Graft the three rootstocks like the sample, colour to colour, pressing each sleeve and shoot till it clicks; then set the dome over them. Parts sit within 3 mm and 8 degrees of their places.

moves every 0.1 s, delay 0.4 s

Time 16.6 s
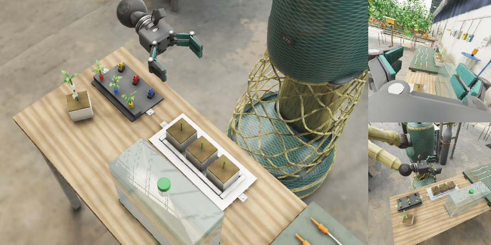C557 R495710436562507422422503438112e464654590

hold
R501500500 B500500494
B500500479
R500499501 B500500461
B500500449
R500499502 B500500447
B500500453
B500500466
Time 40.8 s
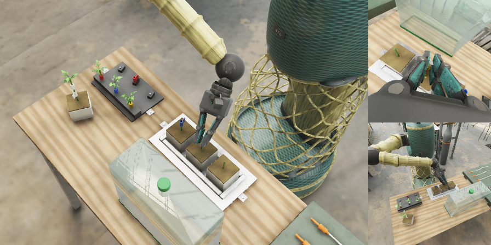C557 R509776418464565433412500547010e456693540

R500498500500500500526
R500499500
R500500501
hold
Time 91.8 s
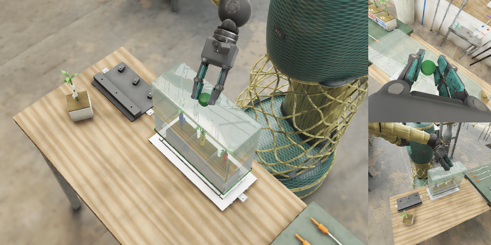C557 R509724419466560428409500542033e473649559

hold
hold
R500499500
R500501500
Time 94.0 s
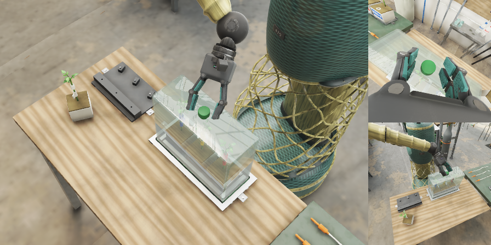C557 R509737418466561428409500542062e469656554

R512478525500500500540
R516470535500500500540
R517469537500500500528
R515474532
R512480524
R506489513
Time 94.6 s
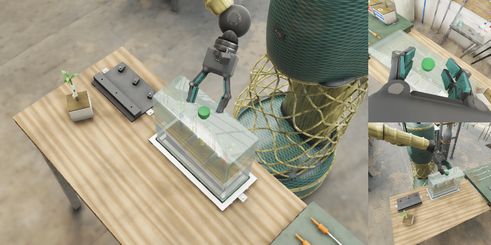C557 R512732423466561428409500542084e470653559

R502496504
hold
hold
hold
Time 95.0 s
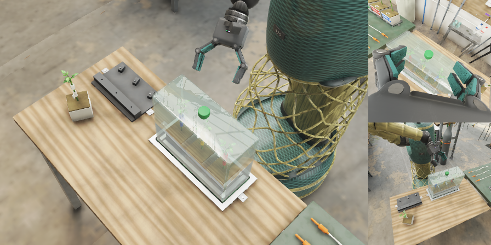C557 R518721437466560428409500542108e475645573

hold
hold
hold
hold
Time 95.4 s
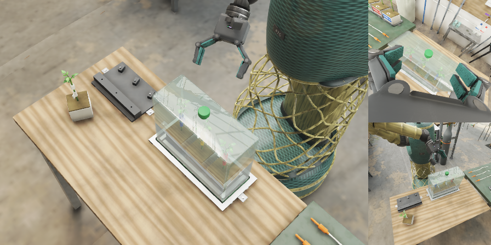C557 R518720438466561428409500542112e476644575

hold
hold
hold
hold
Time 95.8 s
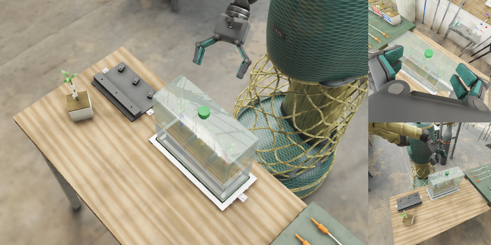C557 R518720438466561428409500542112e476644575

hold
hold
hold
hold
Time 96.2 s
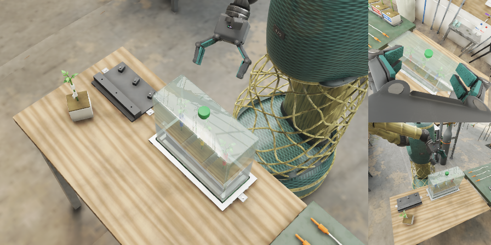C557 R518720438466561428409500542112e476644575

done
